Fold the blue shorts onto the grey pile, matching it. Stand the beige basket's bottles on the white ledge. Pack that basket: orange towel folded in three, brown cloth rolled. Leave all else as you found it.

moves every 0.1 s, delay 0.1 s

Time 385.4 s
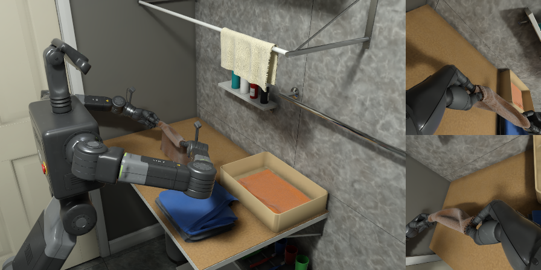C527 R476706625427528562568540561000t525544622i517553624m507545563r490542556l478542551e495669502 L445706679567525431442460429000t521458624i517449625m507455563r490457556l478458551e326669666

hold
hold
hold
hold
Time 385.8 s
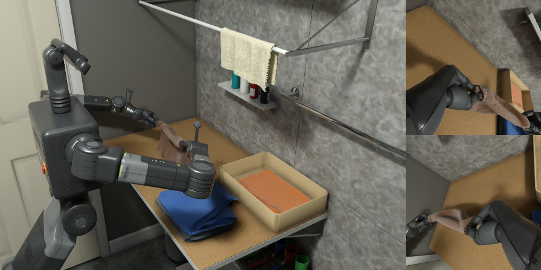C527 R476706625427529562568540561000t525544622i517553624m507545563r490542556l478542551e495669502 L445706678567525431442460429000t521458624i517449625m507455563r490457556l478458551e326669666

hold
hold
hold
hold
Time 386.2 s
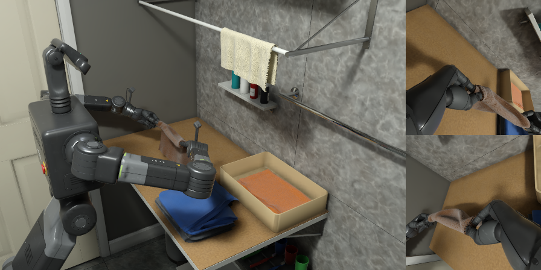C527 R476706625427529562568540561000t525544622i517553624m507545563r490542556l478542551e495669502 L445706678568525431442460429000t521458624i517449625m507455563r490457556l478458551e326669666

hold
hold
hold
hold
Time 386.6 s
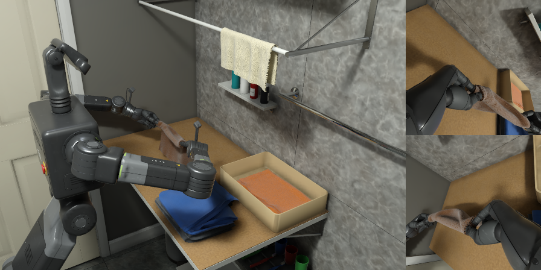C527 R476706625427529562568540561000t525544622i517553624m507545563r490542556l478542551e495669502 L445706678568525431442460429000t521458624i517449625m507455563r490457556l478458551e326669666

hold
hold
hold
hold
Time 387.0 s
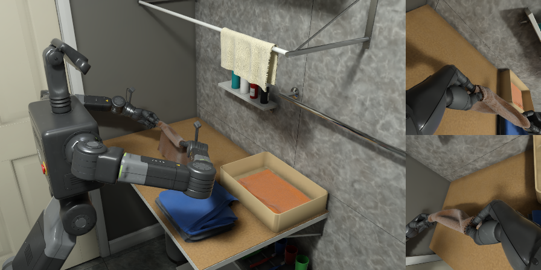C527 R476706625427529562568540561000t525544622i517553624m507545563r490542556l478542551e495669502 L445706678567525431442460429000t521458624i517449625m507455563r490457556l478458551e326669666

hold
hold
hold
R498504504498500498500 L498504504502500502500
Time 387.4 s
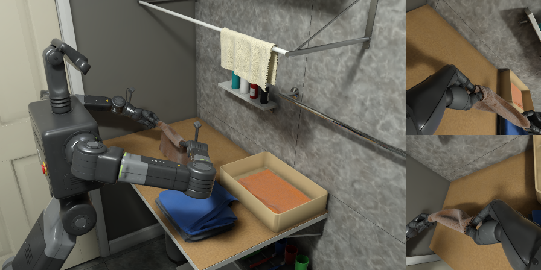C527 R476706625427529562568540561000t525544622i517553624m507545563r490542556l478542551e495669502 L445706678567525431442460429000t521458624i517449625m507455563r490457556l478458551e326669666

R496510510497499496500 L496510510504500503500
R495513513496499495500 L496512513505500504500
R497514513496500495500 L497513512505500504500
R500513511496500495500 L499513510505500504500
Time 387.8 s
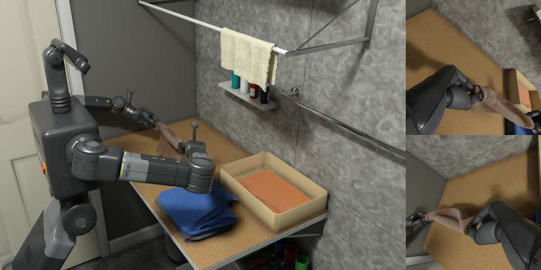C527 R474712630429536560570539560000t525544622i517553624m507545563r490542556l478542551e495668509 L443712683566533432444461427000t521459624i517449625m507455563r490457556l478458551e327670667

R502514508496500495500 L502513508505500504500
R505513506496500495500 L505513506505500505500
R508514506496499495500 L508514506505500505500
R512514508496499495500 L511514508505500504500
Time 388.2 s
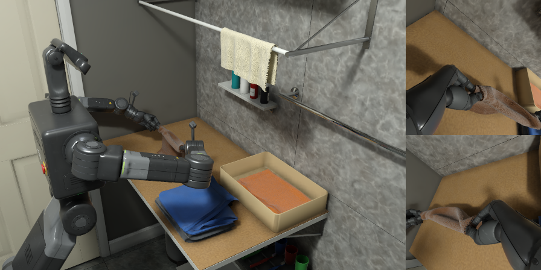C527 R476718633431544557572537558000t525544622i517553624m507545563r490542556l478542551e494668515 L445718687563541434446463424000t522459624i517449625m507455563r490457556l478458551e331674667

R514515509496499495500 L514514508505501504500
R515515510496500495500 L516514509506501504500
R516515509496500495500 L517514509506501504500
R516515509497499495500 L517514509505500504500
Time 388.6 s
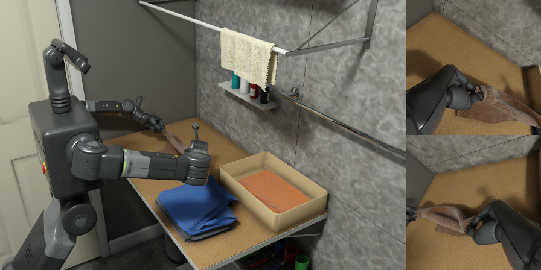C527 R482725638434552554574535557000t525544622i517553624m507545563r490542556l478542551e491670522 L451725691560549437447465423000t522459624i517449625m507455563r490457556l478458551e340680668

R516515509497499495500 L516515508505500504500
R516515508497499495500 L515515508505501504500
R515515507497499495500 L514514507505501503500
R513514506497499495500 L513513507505501503500
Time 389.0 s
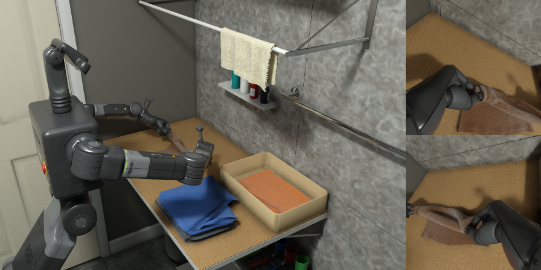C527 R488731641436558550575533557000t525544622i517553624m507545563r490542556l478542551e488674527 L457732695556555439447467422000t522459624i517449625m507455563r490457556l478458551e347684668

R512513506497499495500 L512513506505501503500
R512513506498499496500 L512513505505501503500
R512512506498499496500 L511512505504501502500
R511512505498499496500 L511511505504501502500
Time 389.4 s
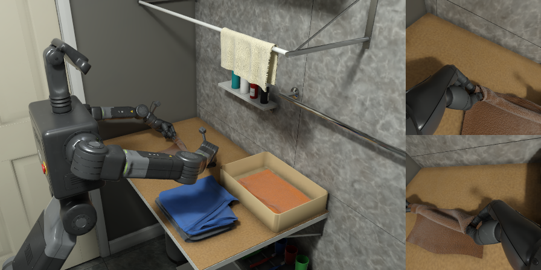C527 R494738644439563547576531557000t525544622i517553624m507545563r490542556l478542551e484677533 L462738698553561441447469421000t522459624i517449625m507455563r490457556l478458551e356687667

R510510505498499496500 L510510505503500502500
R505507502 L506506503502500501500
hold
L499498499
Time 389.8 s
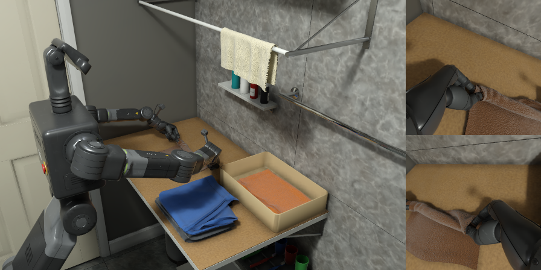C527 R497742646441567545576529558000t525544622i517553624m507545563r490542556l478542551e479680540 L466742700551564442447471420000t522459624i517449625m507455563r490457556l478458551e363689666

R500498498 L499497498501500500500
hold
hold
hold
hold
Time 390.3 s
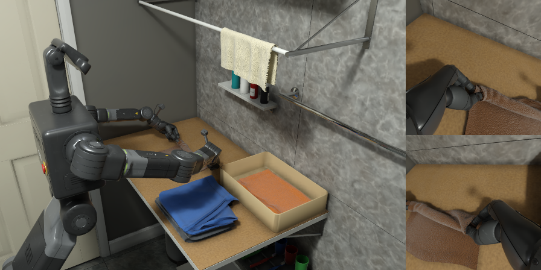C527 R497742646441567545577529557000t525544622i517553624m507545563r490542556l478542551e479680540 L466742700551564443447471420000t522459624i517449625m507455563r490457556l478458551e363689666

L499498500
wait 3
L500499500t498472486i506527485r500500501l500500501
L500500499t496486494i503513494m500501505r500501504l501501503
L499500499t494503499i500496499m500501509r500502508l501502507
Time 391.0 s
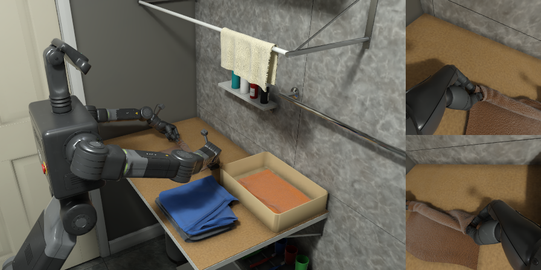C527 R497742646441567545577529557000t525544622i517553624m507545563r490542556l478542551e479680540 L466742700551564443447471420000t522459624i517449625m507455563r490457556l478458551e363689666

L499500499t493509500i498490500m499500508r500502505l500502505
L499499500t490510500i496489500m499500506l500501503
L499498501t492510501i497491501m500500504r500500502l500500502
L498497502t495508501i498492501m500500502r500500502
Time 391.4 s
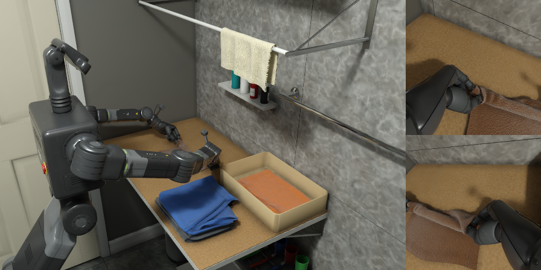C527 R497742646441567545577529557000t525544622i517553624m507545563r490542556l478542551e479680540 L465743700551564443447471420001t516465623i516442624m506456573r490459562l478461557e363689666

L497496503t496508501i497492501m500500501r500500502
L495494505t498507501i498492501r500500502l501500501
L495492507t502498500i500501500
L494490508t504488498i502510498m500501498r500500499l501500499
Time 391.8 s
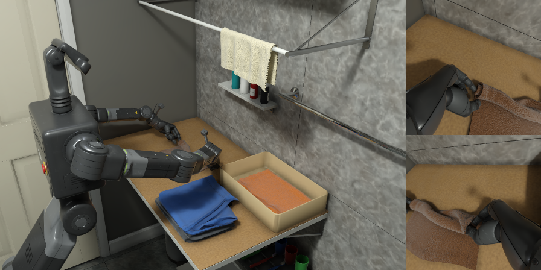C527 R497742646441567545577529557000t525544622i517553624m507545563r490542556l478542551e479680540 L464742702551564443447471420012t512472624i515435625m506456574r490460564l478460559e363689666

L494487508t503497500i500502500m500501500r500500501l500500501
L494480508t501497499i500503499
L495473507500499500500t501492498i501507498m500500498r500500499l500500499
L497472504498496499500t500501500i500501500m500499500r500500501l500501500
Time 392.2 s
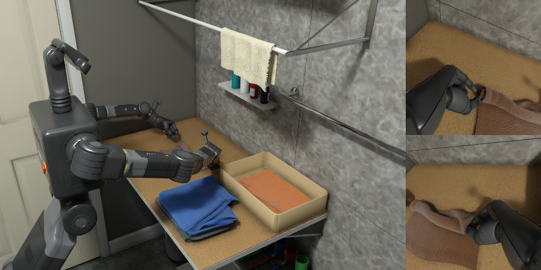C527 R497742646441567545577529557000t525544622i517553624m507545563r490542556l478542551e479680540 L462737706551564443447471420003t515466623i516439625m506457574r490460566l479461559e362686667

L498476500495493499500t501496499i501504499m500500498r500500499l500500499
L499478498493489498500t500507502i499494502m500500502r500500501l500500501
L499479497493487498500
L500480496492487498500r500500501
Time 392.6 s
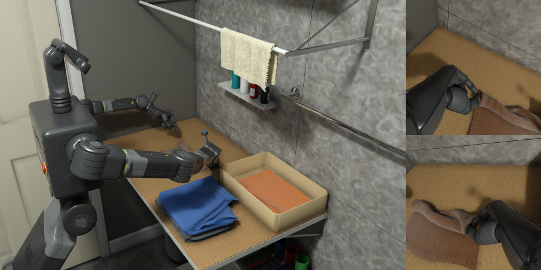C527 R497742646441567545577529557000t525544622i517553624m507545563r490542556l478542551e479680540 L462726707558560445455467417000t516463623i516443624m506457573r490460565l478461559e357682669

L501480496492487497500
L503482495492487497500
L504484493492486497500
L506485491492486497500
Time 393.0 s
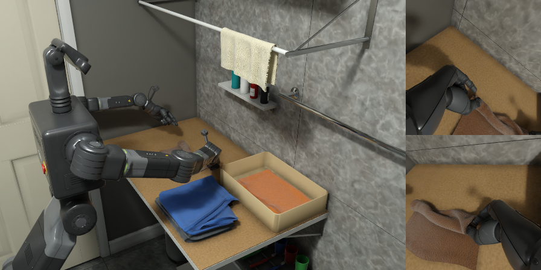C527 R497742646441567545577529557000t525544622i517553624m507545563r490542556l478542551e479680540 L462719706570552451470459414005t515468624i516439625m506457575r490460566l478461559e352678670

L506487489492486498500
L508489487491487498500
L509491487492488498500
L506495490495492498500
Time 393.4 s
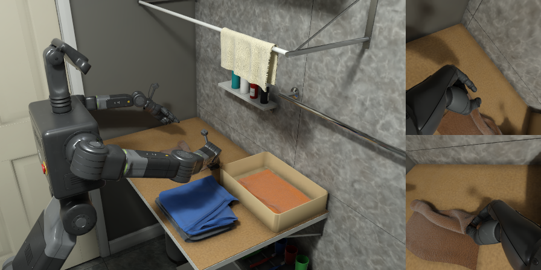C527 R497742646441567545577529557000t525544622i517553624m507545563r490542556l478542551e479680540 L466714703580544460485450415005t515468624i516439625m506457575r490460566l478461559e350677671

hold
hold
hold
L500498499
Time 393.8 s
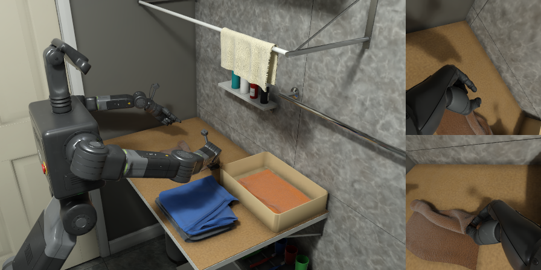C527 R497742646441567545577529557000t525544622i517553624m507545563r490542556l478542551e479680540 L467713701584541464490446416005t515468624i516439625m506457575r490460566l478461559e350677671

L502497496498499499500
L507495491494498496500
L513492484487497491500
L519487478479495486500e506508497
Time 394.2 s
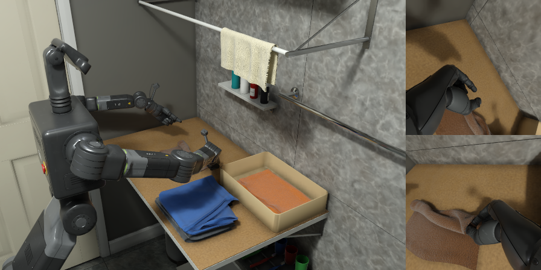C527 R497742646441567545577529557000t525544622i517553624m507545563r490542556l478542551e479680540 L469712700585538464490443418005t515468624i516439625m506457575r490460566l478461559e351678671

L523482473471493482500e507510496
L526476470464491479500e508513495
L526473470456489477500e510518493
L525469473448488476500e510520491
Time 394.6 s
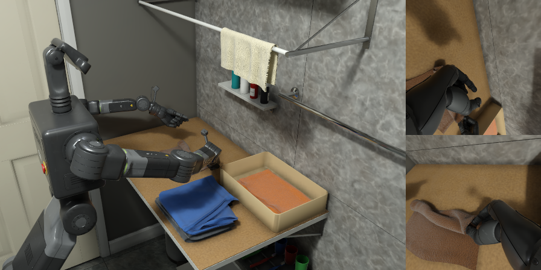C527 R497742646441567545577529557000t525544622i517553624m507545563r490542556l478542551e479680540 L478704690594501465480420444005t515468624i516439625m506457575r490460566l478461559e354682669

L521468478441487475500e511522488
L517469484435487475500e511524486
L512476491430487476500
L507485499426488477500
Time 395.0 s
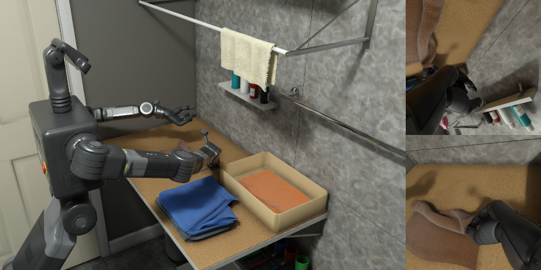C527 R497742646441567545577529557000t525544622i517553624m507545563r490542556l478542551e479680540 L488690683588452504452413512005t515468624i516439625m506457575r490460566l478461559e358691665

L503494503423489478500
L500506505423490480500
L498516504423490481500
L497526500425490482500
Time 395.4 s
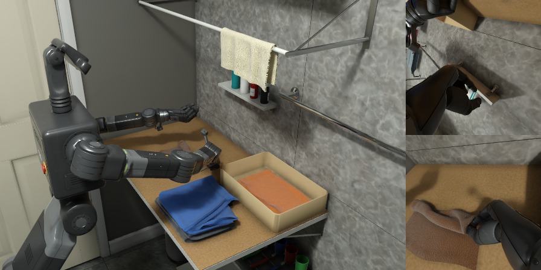C527 R497742646441567545577529557000t525544622i517553624m507545563r490542556l478542551e479680540 L489688687567469567426481565005t515468624i516439625m506457575r490460566l478461559e362701658

L497532496428490483500e507523476
L497534491434491485500e505519479
L497533487440491487500e504517480
L496532484446492490500e504515481
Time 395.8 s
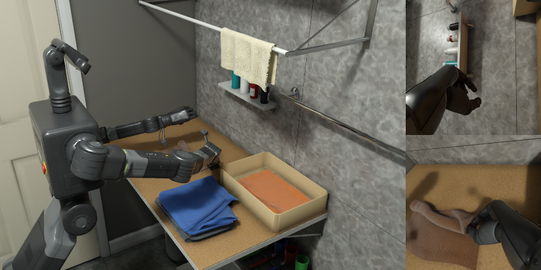C527 R497742646441567545577529557000t525544622i517553624m507545563r490542556l478542551e479680540 L487703687557534575424557531005t515468624i516439625m506457575r490460566l478461559e365710648

L497527483454493491500e503512483
L497522484463494493500e502509486
L498517486472495496500e502507490
L499511489481496498500e502505494
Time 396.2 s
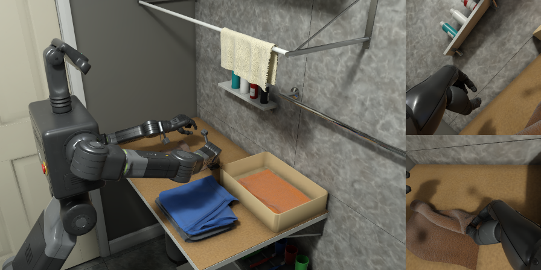C527 R497742646441567545577529557000t525544622i517553624m507545563r490542556l478542551e479680540 L486717679558568545433571478005t515468624i516439625m506457575r490460566l478461559e365715641

L499504494490498499500e501502497
L500500497e501500499
hold
hold
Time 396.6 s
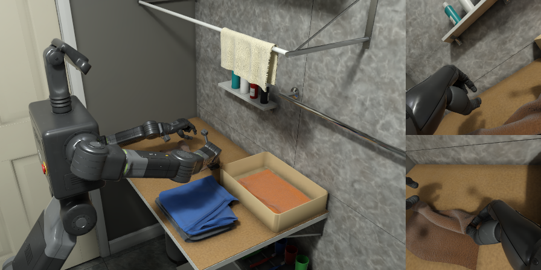C527 R497742646441567545577529557000t525544622i517553624m507545563r490542556l478542551e479680540 L486721676558575533436567463005t515468624i516439625m506457575r490460566l478461559e366716639

hold
Lt502499500i499497501
Lt521493499i499481502m500502509r500501504
Lt542473488i502450495m498478541r499496528l500501510
Lt547456472i507432480m496428548r495459553l494485537
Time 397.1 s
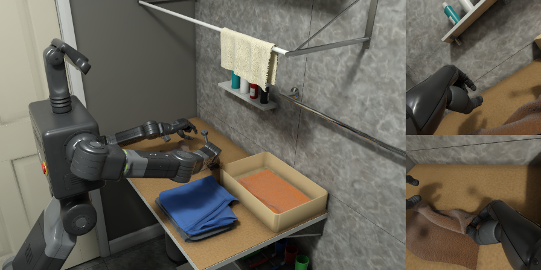C527 R497742646441567545577529557000t525544622i517553624m507545563r490542556l478542551e479680540 L486721676558574533435567463008t536461623i515419627m506457588r490461574l479461561e366716639

Lt529445459i511440471m496396520r493407535l483444542
Lt499449458i509467478m500414491r493401504l480422519
Lt491469473r497433479l483433492
Lt491486488i502494494m502489491l496469485
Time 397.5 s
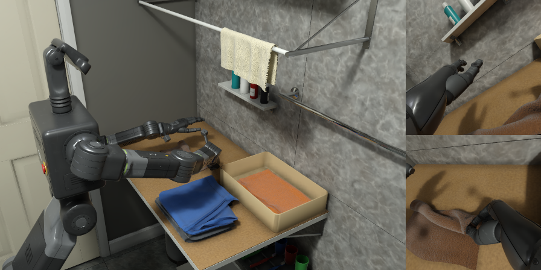C527 R497742646441567545577529557000t525544622i517553624m507545563r490542556l478542551e479680540 L486721676558574533435567463031t564404580i525361601m503356611r483367609l461399602e366716639

Lt495496498m501493493r500494493l502491493
Lt496500503l503497498
Lt497498499l501495495
hold
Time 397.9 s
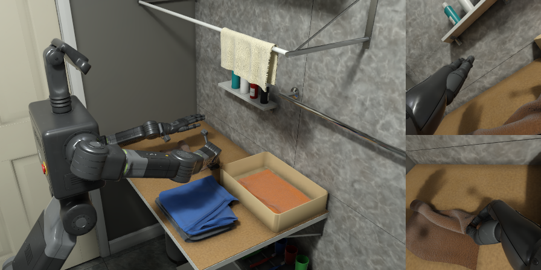C527 R497742646441567545577529557000t525544622i517553624m507545563r490542556l478542551e479680540 L486721676558574533435567463030t556397576i526357597m504347603r482355598l461380589e366716639

Ll499497496
Ll499497496
Ll499497496
Ll499497496
hold
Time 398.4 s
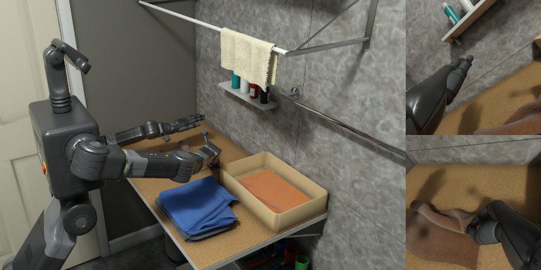C527 R497742646441567545577529557000t525544622i517553624m507545563r490542556l478542551e479680540 L486721676558574533435567463029t556395573i526356597m504347602r482355597l460376584e366716639

Ll500499499
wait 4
L499499498
hold
hold
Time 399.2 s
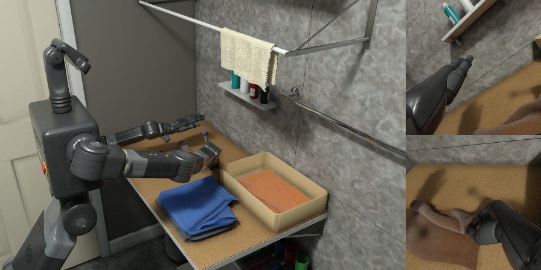C527 R497742646441567545577529557000t525544622i517553624m507545563r490542556l478542551e479680540 L486721676558574533435567463029t556395573i526356597m504347602r482355597l460375583e366716639

hold
L501504499500500501500
L502511499499500502500
L503517499498500502500
L503521499498500503500
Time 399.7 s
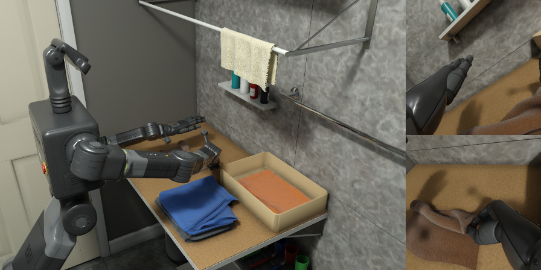C527 R497742646441567545577529557000t525544622i517553624m507545563r490542556l478542551e479680540 L486724676556576533434565462029t556395573i526356597m504347602r482355597l460375583e366717639

L504525499498500504500
L505528499498500504500
L505530499498500504500
L505530499498500505500
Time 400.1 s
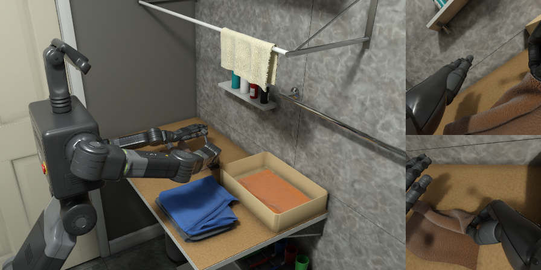C527 R497742646441567545577529557000t525544622i517553624m507545563r490542556l478542551e479680540 L488736676552580530431560460029t556395573i526356597m504347602r482355597l460375583e369718637

L504527499498500504500
L503523499498500504500
L502519499
L503515499499500502500
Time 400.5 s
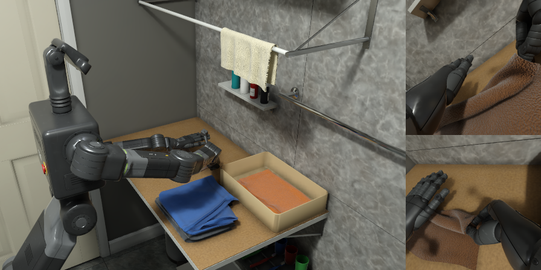C527 R497742646441567545577529557000t525544622i517553624m507545563r490542556l478542551e479680540 L490747676547584527427555458029t556395573i526356597m504347602r482355597l460375583e372718635

L502514499
L500512500
L499512499
L499510498
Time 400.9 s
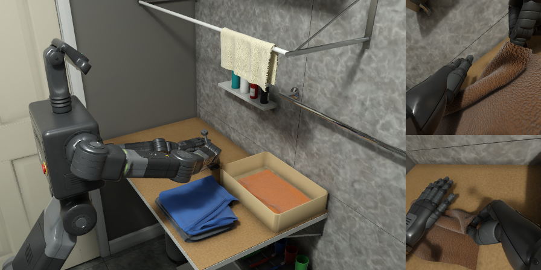C527 R497742646441567545577529557000t525544622i517553624m507545563r490542556l478542551e479680540 L490754677546585527427553458029t556395573i526356597m504347602r482355597l460375583e374719633

L500508498
L500507500
L500505500
L499502499
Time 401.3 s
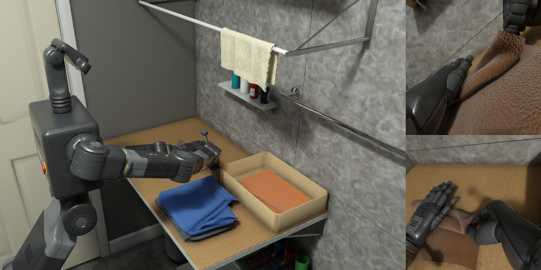C527 R497742646441567545577529557000t525544622i517553624m507545563r490542556l478542551e479680540 L490758676546585527427553458029t556395573i526356597m504347602r482355597l460375583e376720631

L499500499
hold
hold
Rt495523488i505475487r500500501l500500501 L500499498
R500500499t493510495i503488494m499499504r500500503 L500500498
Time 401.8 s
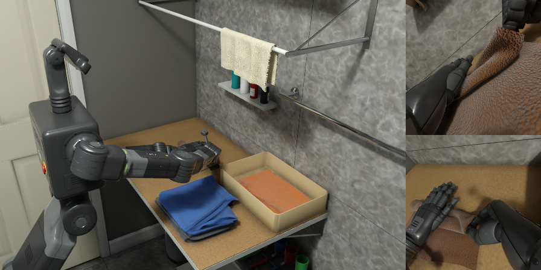C527 R497742646441567545577529557000t525544622i517553624m507545563r490542556l478542551e479680540 L490758677546585527427553458029t556395573i526356597m504347602r482355597l460375583e376720631

Rt491494501i500503500m499499509r500498508l500499504 L500501499
R499500498t490488502i498509501m500500507l501498505
R500498497t488486502i498510501m500500504r500499504l500498504
Rt489487502i498508501m500500502r500500502
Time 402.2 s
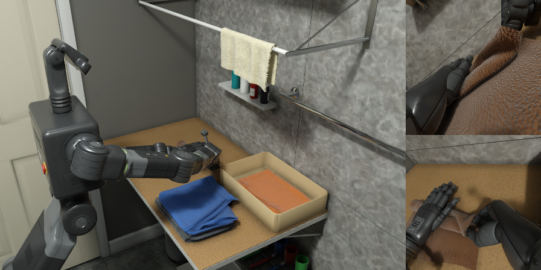C527 R497742646441567545577529557000t519538623i516558625m506544571r490540563l478540555e479680540 L490759676546584527427553458029t556395573i526356597m504347602r482355597l460375583e376720630

R501495495t494490501m500500502r500500502l500500502
R501493494t496492501i499505502m500500502
R502491492i499505501m500500502r500500502
R502490492t499495501l500500501
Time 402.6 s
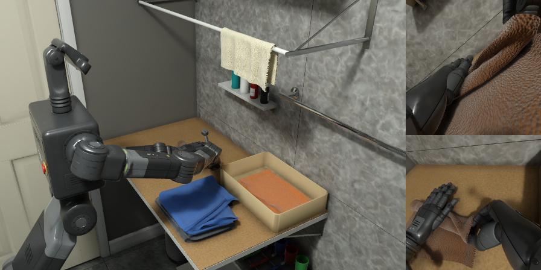C527 R498741645441567545577529557008t512530624i515563626m506544573r490541565l478540558e480679538 L490759676546584527427553458029t556395573i526356597m504347602r482355597l460375583e376720630

R502488491t500496501
R502485490t501499500i499501500l501499502
R502482489t503506499i501495499m500500499r500500499l501499500
R501480488t503511497i502490497m500500497r500500497l501500498
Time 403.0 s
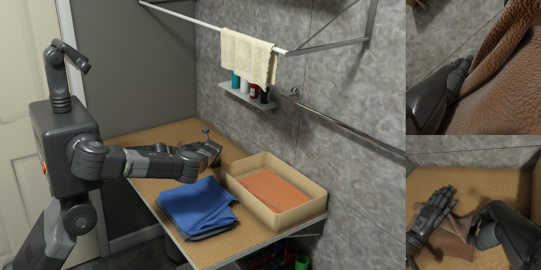C527 R499736641441567545577529557009t513530624i515563625m506544574r490541566l479539559e484676534 L490759676546584527427553458029t556395573i526356597m504347602r482355597l460375583e376720630

R501475488t502512497i502489497
R500472487t501508498m500500497r500500497l501500497
R501469486t499493502i498507502m500500502r500500502l500500502
R501470484l500500502
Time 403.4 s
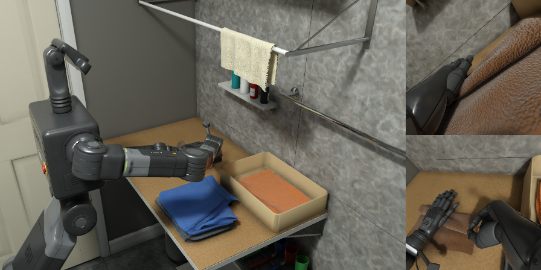C527 R499726637441567545577529557000t516540622i517553623m506544571r490540563l479539556e490670527 L490759676546585527427553458029t556395573i526356597m504347602r482355597l460375583e376720630

R501473482500501501500
R501476479501503501500t500497501m500500502l500500502e511480478
R502478476501507502500
R503478474501510503500
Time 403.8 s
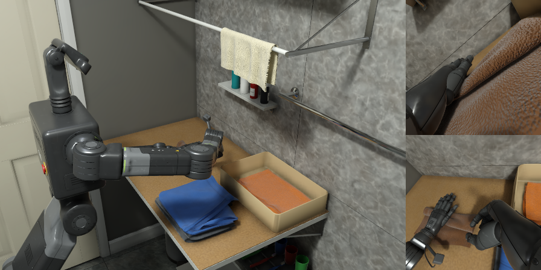C527 R500716629442566548579529555006t515532624i515561625m507544574r490541566l479539559e494662518 L490759676546585527427553458029t556395573i526356597m504347602r482355597l460375583e376720631

R503479471501511504500
R504478468502512504500
R505479465502512504500
R505479463501513504500
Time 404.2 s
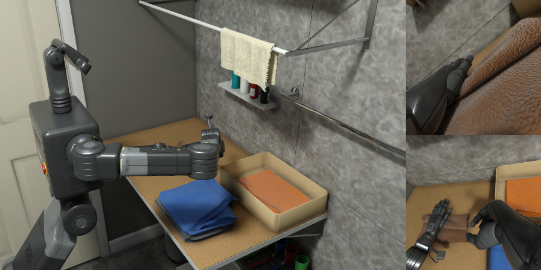C527 R502707617448562558585532541006t515532625i515561625m507544575r490541566l479539560e498653504 L490759676546585527427553458029t556395573i526356597m504347602r482355597l460375583e376720631

R506481461501513505500
R506481460501513505500
R507484459501512504500
R508485457501512504500
